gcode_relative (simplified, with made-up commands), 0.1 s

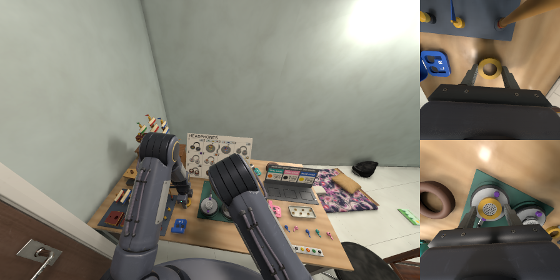R 431 -57 55, 0 -1 -100, -49 87 0, 63. L 447 198 19, 0 -1 -100, 100 0 0, 54. Base. Camera 59 11 808, 77 9 -63, 12 -99 0

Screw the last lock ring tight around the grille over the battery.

T1 G91 G1 X0.5 Y-1.1 Z8.0 A0.0 B-0.2 C1.7 S62.4
T2 G91 G1 X0.0 Y0.0 Z0.0 A0.0 B0.0 C0.0 S49.9
